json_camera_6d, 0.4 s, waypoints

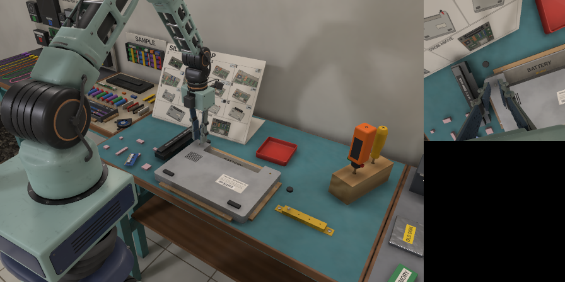R -42 -19 1173, 1 82 57, 76 36 -54, 23. Base. Camera 709, -2 -83 -56
{"arm": {"position": [-0.042, -0.019, 1.173], "rotation": [0.652, -0.436, 0.620, 0.758, 0.360, -0.544], "gripper": 0.023}, "base": [0.000, 0.000, 0.000]}

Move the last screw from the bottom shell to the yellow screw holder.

{"arm": {"position": [-0.041, -0.008, 1.180], "rotation": [0.681, -0.428, 0.595, 0.732, 0.373, -0.570], "gripper": 0.023}, "base": [0.000, 0.000, 0.000]}
